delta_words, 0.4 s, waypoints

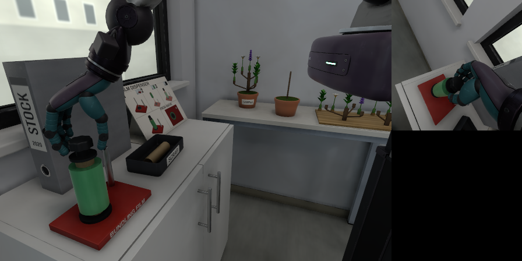R -211 169 365, 2 100 0, -98 2 -19, 48, tips 15 15 124, 21 78 125, 4 78 125, -12 78 121, -28 80 109. Base. Camera 344, 0 36 93, 100 1 0

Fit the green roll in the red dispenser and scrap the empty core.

R left 3 up 5 tipnear 1 ccw 40 tipleft 1 close 1t500500500m500500500r500500500l500499500 B500500500
